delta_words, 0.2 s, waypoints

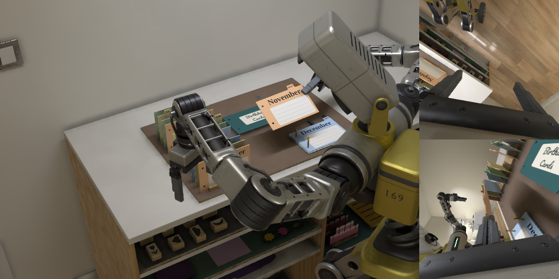R 253 1021 1640, -69 20 -70, -17 89 42, 1. L -82 927 1102, 0 100 0, -60 0 -80, 110. Base. Camera 1172, -3 59 81, 100 5 0

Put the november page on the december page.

R right 36 down 22 away 8 tipnear 8 ccw 1 tipright 5 close 1 L right 0 B500500500
